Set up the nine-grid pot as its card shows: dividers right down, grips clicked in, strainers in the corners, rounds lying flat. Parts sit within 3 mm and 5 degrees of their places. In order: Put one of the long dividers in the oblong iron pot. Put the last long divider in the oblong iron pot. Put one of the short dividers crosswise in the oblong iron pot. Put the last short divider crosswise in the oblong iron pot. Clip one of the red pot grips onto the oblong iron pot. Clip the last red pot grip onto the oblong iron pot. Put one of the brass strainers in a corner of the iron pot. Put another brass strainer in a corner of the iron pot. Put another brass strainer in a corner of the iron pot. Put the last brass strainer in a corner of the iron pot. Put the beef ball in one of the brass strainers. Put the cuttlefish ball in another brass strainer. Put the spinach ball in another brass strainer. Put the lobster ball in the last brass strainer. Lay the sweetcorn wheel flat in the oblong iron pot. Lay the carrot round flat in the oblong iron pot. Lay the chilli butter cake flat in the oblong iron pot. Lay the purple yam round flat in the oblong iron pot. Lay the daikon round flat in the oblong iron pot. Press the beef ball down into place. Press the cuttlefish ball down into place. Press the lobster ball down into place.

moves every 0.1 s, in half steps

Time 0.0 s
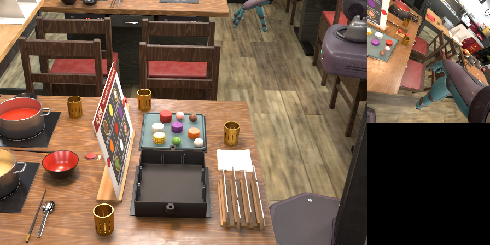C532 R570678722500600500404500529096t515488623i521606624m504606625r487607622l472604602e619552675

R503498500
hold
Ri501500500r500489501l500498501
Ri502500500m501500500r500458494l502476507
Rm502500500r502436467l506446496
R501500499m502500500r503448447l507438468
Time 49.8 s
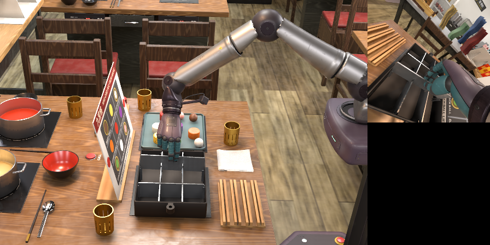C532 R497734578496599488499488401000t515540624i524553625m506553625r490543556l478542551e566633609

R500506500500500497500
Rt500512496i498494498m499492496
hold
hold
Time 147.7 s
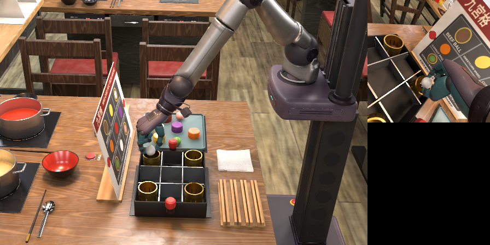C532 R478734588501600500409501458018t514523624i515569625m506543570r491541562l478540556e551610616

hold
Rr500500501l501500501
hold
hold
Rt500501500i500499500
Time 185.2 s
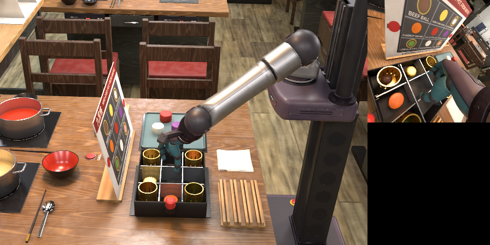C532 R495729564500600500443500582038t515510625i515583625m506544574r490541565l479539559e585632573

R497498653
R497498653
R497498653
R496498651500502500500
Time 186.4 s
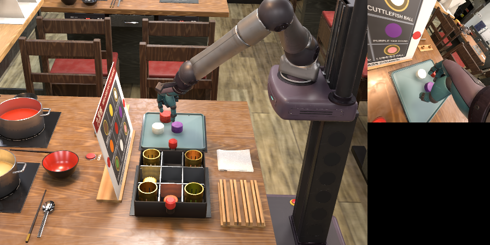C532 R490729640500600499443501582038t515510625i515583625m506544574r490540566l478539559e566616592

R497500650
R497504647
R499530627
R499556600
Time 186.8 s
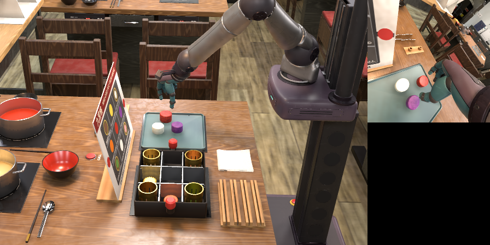C532 R489730663500600500443501582038t515510625i515583625m506544574r490540566l478539559e554613605

R501570561
R501564531
R501542513
R503520506
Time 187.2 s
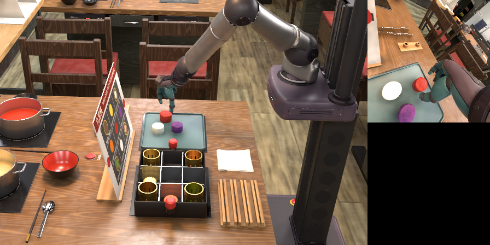C532 R489741671500600500443501582038t515510625i515583625m506544574r490540566l478539560e545620609

hold
hold
hold
hold
R500510503
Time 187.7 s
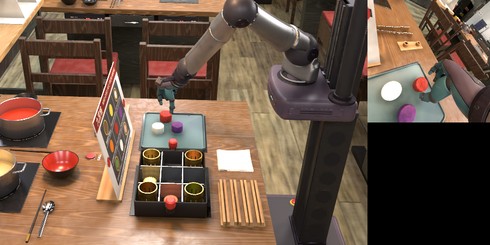C532 R489742671500600500443500582038t515510625i515583625m506544574r490540566l478539560e544621609

R500522503
R500534503
R501536501
R503534503
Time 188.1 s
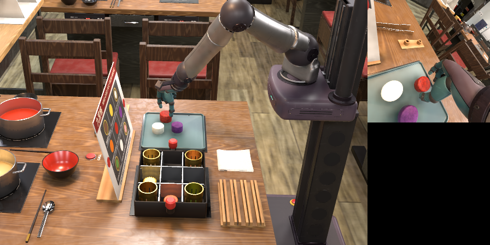C532 R489746671500600500443500582038t515510625i515583625m506544574r490540566l478539560e542625608

R503526503
R501516501
R501508501501500501500
hold
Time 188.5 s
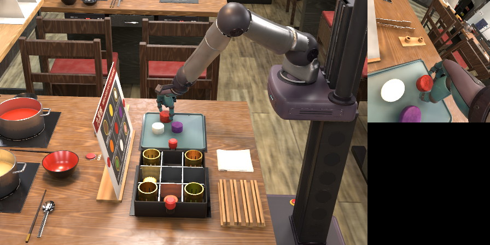C532 R489750671500600500443500582038t515510625i515583625m506544574r490540566l478539560e540628608

Rt500503500i500495500
hold
R501498501i500495500
Rt500503500i500495500
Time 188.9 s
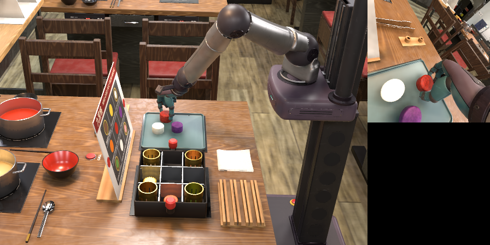C532 R489750671500600500443500582034t515512625i515579625m506544574r490540566l478539560e541629607

Rt500503500i500495500
Rt500503500i500495500
Rt500504500i500495500
Rt500505500i500499500
Rt500503499i500497499
Rt500503499i500496499m500500498r500500498l501500498
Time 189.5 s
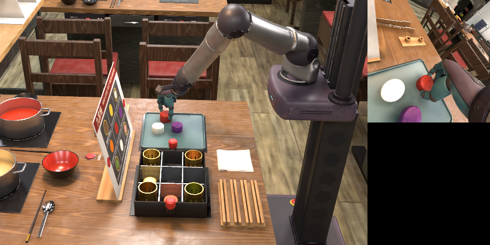C532 R489750671500600500443500582028t515516625i515575625m506544574r490540566l478539559e541629607

R501496501t500503499i500494499m500500497r500500497
R501478501l501500497
R503454500t500504500m500500498r500501498
R502422490
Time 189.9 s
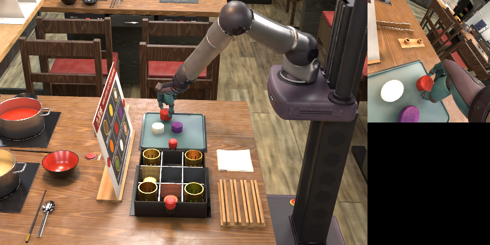C532 R489746671500600501443499582027t515515624i515573625m506544571r490541563l479539557e542626607

R504396475
R506386449
R507392424
R509414396e598450453
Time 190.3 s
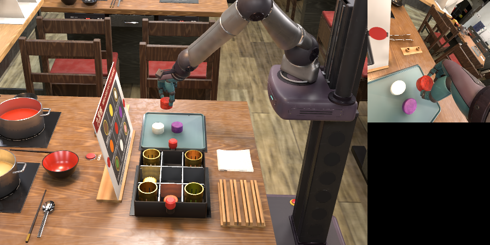C532 R489728662499600500443499582027t515516625i515573625m506544570r490541562l479539556e554614605

R510436379e592470444
R510460365
R511476359
R511490356
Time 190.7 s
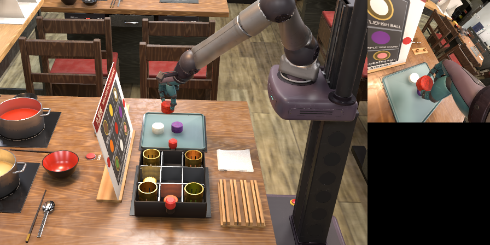C532 R491722641500600501443499582026t515516625i515572625m506544570r490541562l479539556e569611595

R509494355
R511498353
R511498353
R511500353
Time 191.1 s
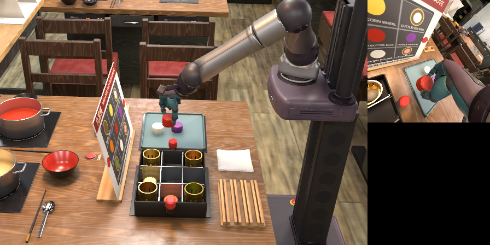C532 R492722617500600501443499582026t515516625i515572625m506544570r490541562l479539556e579615586

R511500353
R512500355
R512500355
R511506356
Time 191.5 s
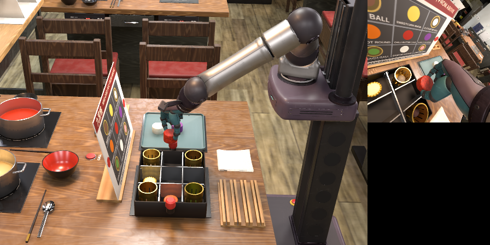C532 R494722593500600501443499582026t515516625i515572625m506544570r490541562l479539556e586620579

R509514357
R509530366
R509546382
R509552417
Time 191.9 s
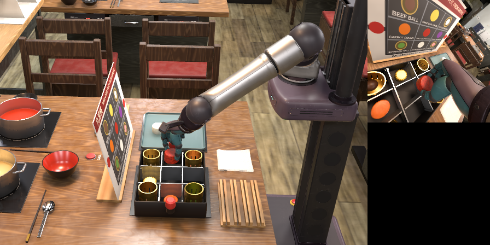C532 R496726574500600501443499582026t515516625i515572625m506544570r490541562l479539556e587629574

R505550452
R504534480
R502518493
hold
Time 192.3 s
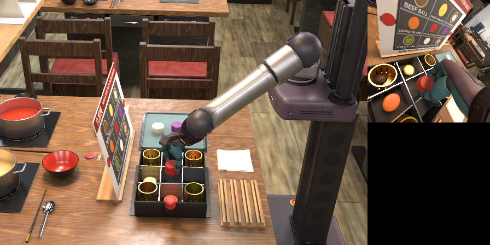C532 R496733567500600501443499582026t515516625i515572625m506544570r490541562l479539556e586635571

hold
hold
hold
R500514503
R498532504
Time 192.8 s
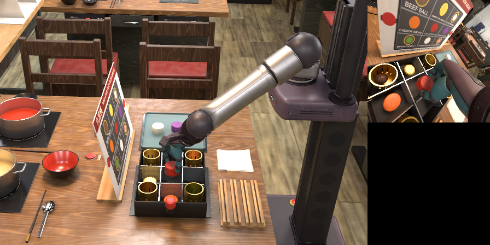C532 R496734567500600500443500582026t515517625i515572625m506544570r490541562l479539556e586635571

R498552504
R500564503
R503562503
R503556503
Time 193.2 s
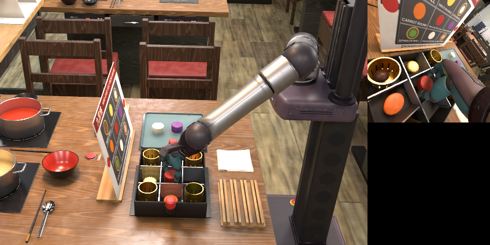C532 R496744567500600501443500582026t515517625i515572625m506544570r490541562l479539556e584641569

R503544503
R501534501
R501520501
hold
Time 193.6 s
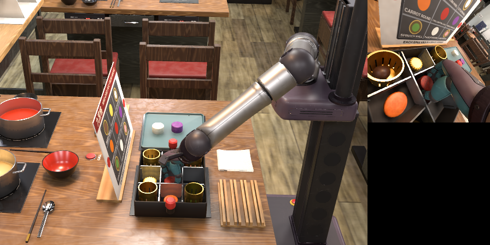C532 R496750567500600500443500582026t515517625i515572625m506544570r490541562l479539556e582645568

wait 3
Rm500500499r500500499
Rt500501500i500499500r500500499
Rt500499500i500501500m500500501r500500501
Rt500496500i500504500m500500501r500500501
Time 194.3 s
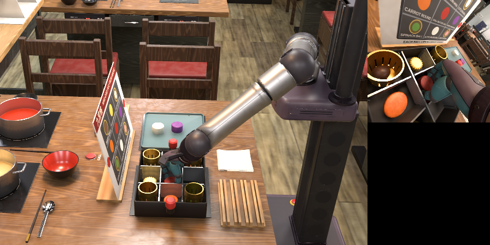C532 R496750567500600500443500582027t515516625i515573625m506543570r490541562l479539556e582646568

Rt500495500i500505500
hold
Rt500499500i500504500
Rt500501500
R501496501i500503500
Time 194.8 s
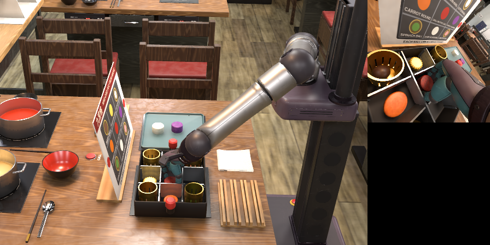C532 R496750567500600500443500582032t515513625i515577625m506543570r490541563l479539556e582646568

R501478501i500503500
R501454501
R501418504
R502390511t500498500i500503500m500500501r500500501l500500501
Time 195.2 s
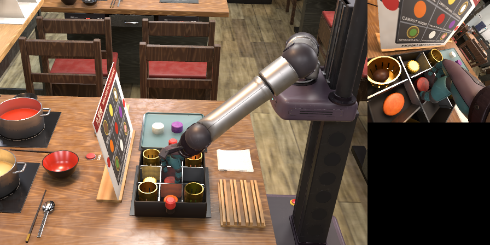C532 R496742568500600500443500582033t515513625i515580625m506543570r490541563l479539556e584642569

R504380537i500502500m500500502r500500502l500500502
R508386568t500499500m500500503
R508418602r500500502l500500502
R510450628m500500502
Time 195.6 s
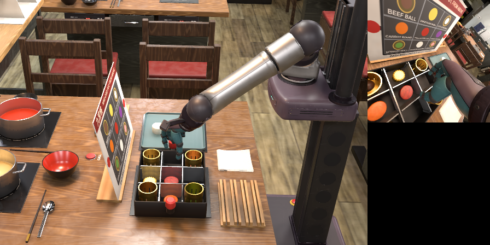C532 R496725579500600500443500582035t515512625i515582625m506543573r490541565l479539559e587627575

R512478642
R512490648
R511496651
R513498652
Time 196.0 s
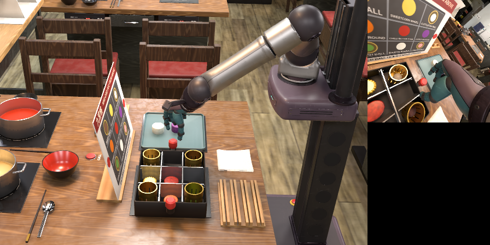C532 R497723602500600500443500582035t515512625i515582625m506543574r490541565l479539559e586619580

R514500651
R513500652500500500500
R513504649
R513510649
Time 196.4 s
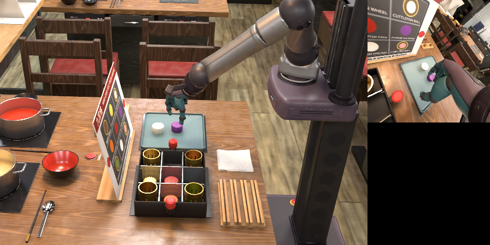C532 R498724626500600500443500582035t515512625i515582625m506543574r490541565l479539559e581613587

R512524645
R512542639
R509566618
R509584594
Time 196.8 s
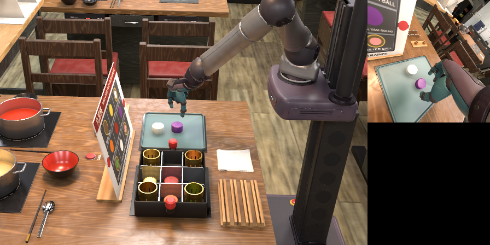C532 R499730646500600500443500582035t515512625i515582625m506543574r490541565l479539559e569613593

R507584558
R505570533
R504542513
R503520506
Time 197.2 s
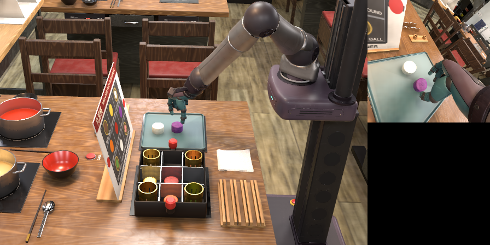C532 R500742653500600500443500582035t515512625i515582625m506543574r490541565l479539559e558622593

hold
hold
R501500501
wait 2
R501510501
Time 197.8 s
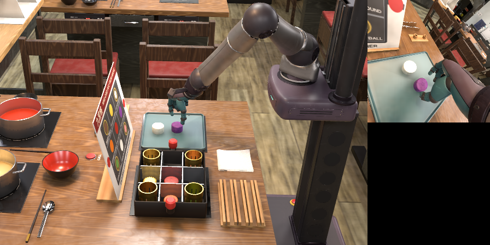C532 R500743653500600500443500582035t515512625i515582625m506543574r490541565l479539559e558622593

R503522503
R503532503
R503536503
R501532501
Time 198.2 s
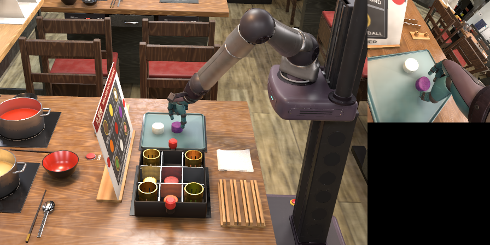C532 R500747653500600500443500582035t515512625i515582625m506543574r490541565l479539559e555626592

R501526501
R501516501
hold
hold
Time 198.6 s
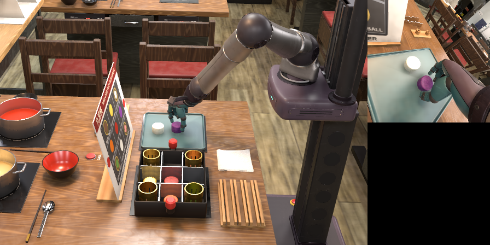C532 R500751653500600500443500582035t515512625i515582625m506543574r490541565l479539559e554629591

Rt500505500i500495500
hold
Ri500495500
Rt500504500i500495500
Rt500504500
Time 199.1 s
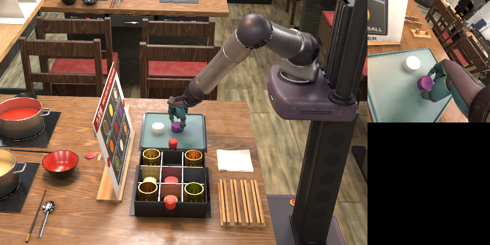C532 R500751653500600500443500582028t515517625i515576625m506543574r490541565l479539559e554629591

Rt500504500i500495500
Rt500501500i500496500
Rt500503500i500498500
R501496501t500503499i501497499m500500498r500500499l500500499
R503480500t500505499i500496499m500500497r500500497l500500498
R501456499
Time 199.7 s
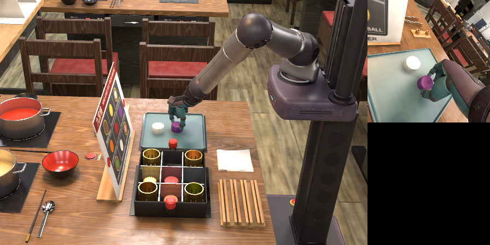C532 R500750653500600500443500582024t515519624i515574625m506543572r490541564l479539558e554629591

R502424490i500496500m500500497l500501498
R500400479r500500499
R498388453
R497392428
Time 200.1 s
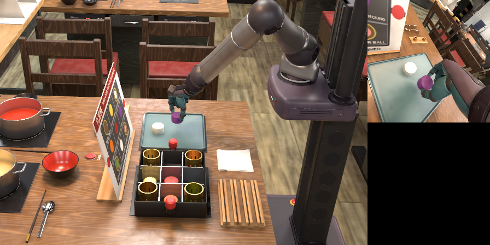C532 R500736650500600500443500582024t515519624i515574625m506543570r490541562l478540556e563618592

R494412401
R494434382e586472476
R493458369e572494470
R492474362e559508466
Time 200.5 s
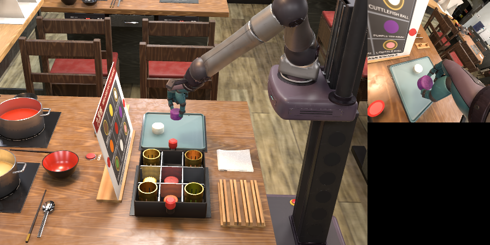C532 R499725635500600500443500582024t515519624i515574625m506543570r490541562l478540556e578612589

R492486359e548522460
R492494359e539528460
R494500358e532534461
R494510361e522542462
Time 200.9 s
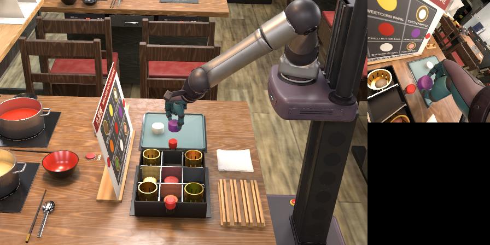C532 R497723609500600500443500582024t515519624i515574625m506543569r490541562l478540556e585616583

R494530374e509552459
R495550395e498560462
R497558430e490556468
R499554460497500500500e489546475
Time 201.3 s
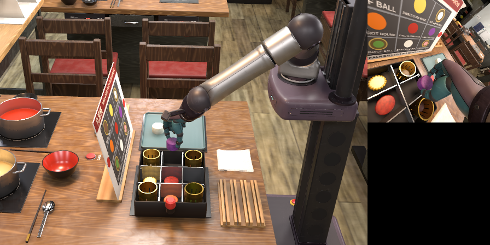C532 R496729591500600501443500582024t515519624i515574625m506543569r490541562l478540556e586625576

R501536486e491528487
R502518496
hold
hold
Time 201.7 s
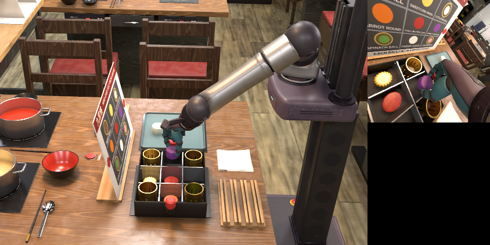C532 R496734589500600499443500582024t515519624i515574625m506543569r490541562l478540556e585628575

hold
R501514501
R501532499
R501554499
R500564500
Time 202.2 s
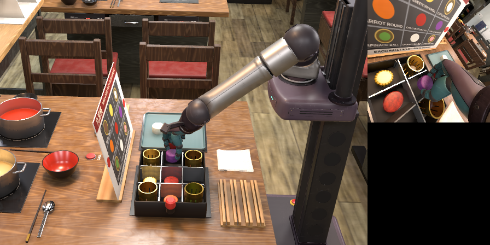C532 R496738588500600499443501582024t515519624i515574625m506543569r490541562l478540556e584631574

R501562501
R501554501
R503542503
R503534503
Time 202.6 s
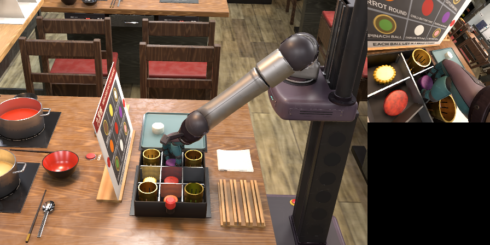C532 R496748588500600500443500582024t515519624i515574625m506543569r490541562l478540556e581638571

hold
R501510501
hold
hold
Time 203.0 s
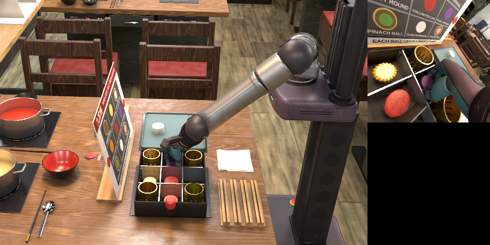C532 R496750588500600499443501582024t515519624i515574625m506543569r490541562l478540556e581640571

Rt500503500i500497500r500500499
Rt500501500i500499500r500500499
Rt500499500i500501500r500500501
Rt500497500i500503500r500500501
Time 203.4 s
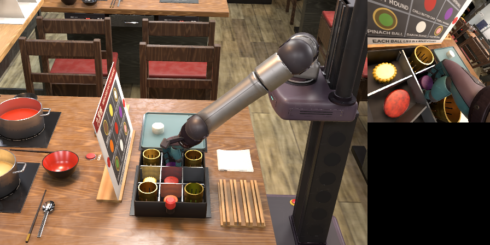C532 R496750588500600499443501582025t515519624i515574626m506543569r490541562l478540556e581640571

Rt500497500i500503500
hold
Rt500499500i500502500m500500501r500500501l500500501
hold
R501494501
R501478501
